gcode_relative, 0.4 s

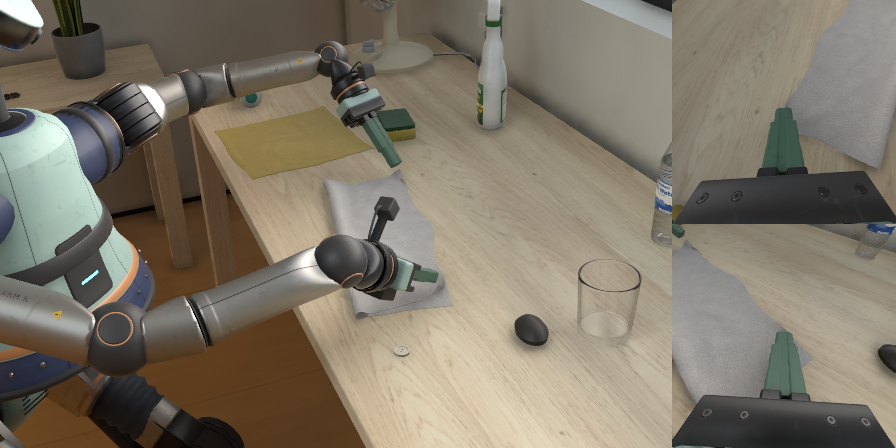R 550 256 33, 20 81 -55, 97 -24 -1, 0. L 354 588 39, 66 -29 -69, -40 -92 0, 0. Camera 945 -752 745, -41 76 -50, 90 44 -7

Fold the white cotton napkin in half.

T1 G91 G1 X12.4 Y-4.3 Z-12.8
T2 G91 G1 X3.0 Y11.4 Z-16.4
